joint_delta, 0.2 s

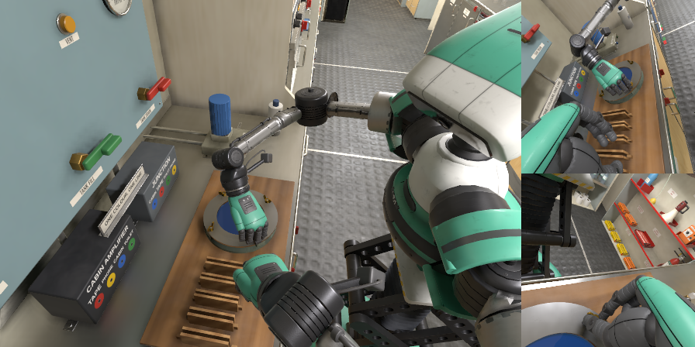R joints 84 26 -84 86 114 -79 -75, 424 15 58, 0 0 -100, -65 76 0, 0, tips 40 40 122, 21 56 126, 6 43 74, -10 40 66, -21 39 59. L joints 83 93 -59 127 118 -71 -28, 365 254 220, 0 0 -100, -46 89 0, 25, tips 15 -27 124, 23 -67 126, 6 -68 125, -10 -40 66, -22 -39 59. Torso joints 258. Base. Camera 366 493 722, 8 -73 -68, -99 -14 4

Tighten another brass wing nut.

R495536502547478557590500t499510497i500494498m500500500r500500500l500500500 L500501500500500500500499t500500500i500500500m500500500r500499499l500500500 B500500500
